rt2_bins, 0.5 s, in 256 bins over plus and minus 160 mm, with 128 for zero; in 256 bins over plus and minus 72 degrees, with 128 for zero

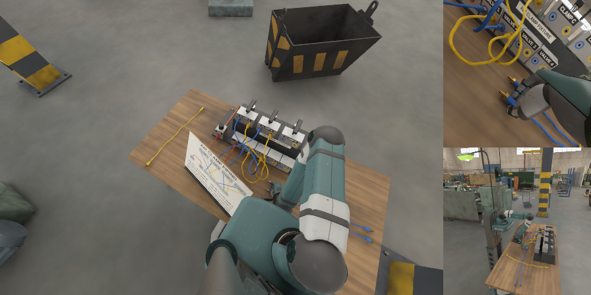R 328 79 835, -1 5 -100, 99 15 0, 20, tips 15 29 124, 21 64 125, 4 64 125. Base. Head 34 63. Camera -8 208 1811, 38 25 -89, 55 -83 0

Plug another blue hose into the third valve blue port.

0 128 128 128 128 128 128 239 128 132 128 128 122 128 128 123 127 128 128 128 128 128
